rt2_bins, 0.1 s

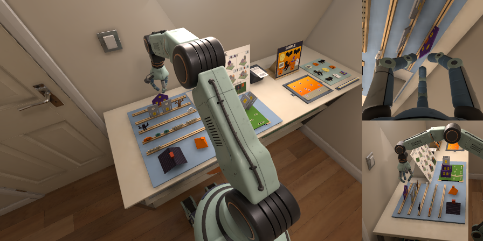R 628 5 161, 0 0 -100, 100 -1 0, 26, tips 0 -21 146, 18 10 147, -18 10 147. Base. Camera 38 178 709, 51 -26 -82, -45 -89 0

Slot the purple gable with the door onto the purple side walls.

0 129 130 124 128 129 128 209 128 128 128 128 128 128 128 128 128 128 128 128
